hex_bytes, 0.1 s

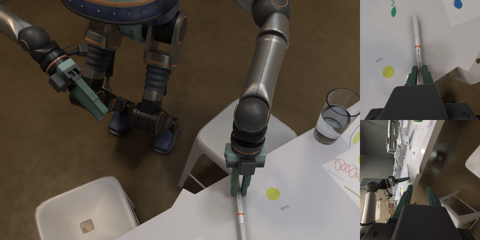R -187 701 515, 67 46 -59, -42 88 22, 34. L 140 796 359, -1 97 -26, -100 -1 -2, 12. Camera 823, 0 82 58, 100 0 0

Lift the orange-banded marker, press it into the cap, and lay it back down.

8018007FF8008008009268047FB8248178077F6FFF
